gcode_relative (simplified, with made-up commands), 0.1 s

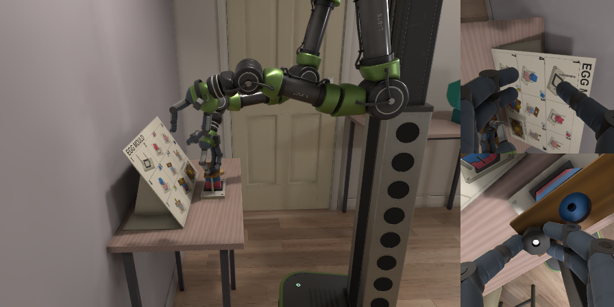R 496 25 915, -2 -2 -100, -38 -93 2, 20, tips 0 -22 145, 12 15 147, -12 16 146. L 508 269 1124, 55 4 -83, 83 -3 55, 39, tips 0 29 146, 12 -27 147, -12 -27 147. Camera 243 1057 1362, 16 -92 -35, -99 -16 -4

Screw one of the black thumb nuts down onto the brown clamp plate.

T1 G91 G1 X0.1 Y0.7 Z0.0 A0.0 B0.1 C-7.1 S5.1
T1 M100 (thumb) 0.0 -3.5 1.2
T1 M100 (index) 0.0 4.0 1.6
T1 M100 (middle) 0.0 2.6 0.8
T2 G91 G1 X0.0 Y0.0 Z0.0 A0.0 B0.0 C0.0 S39.1
